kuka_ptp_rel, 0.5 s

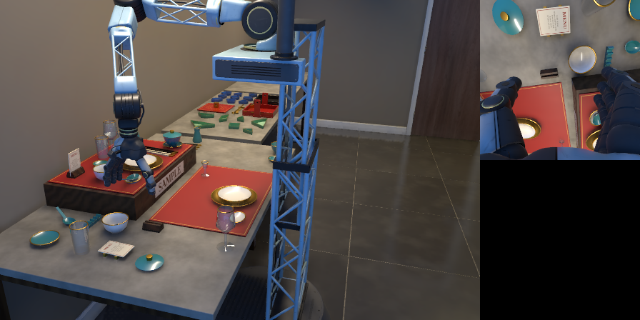R joints -4 81 49 116 77 -50 -47, 422 381 202, 2 0 -100, 98 -19 2, 144, tips 0 -85 176, 30 83 178, 0 83 178, -30 83 178. Torso joints 899. Base. Camera -302 1575 826, 25 -90 -37, -96 -27 2

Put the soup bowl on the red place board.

PTP_REL {A1 0.46, A2 5.24, A3 -2.47, A4 -11.29, A5 2.26, A6 2.31, A7 -4.31}
GRIP(144.8)
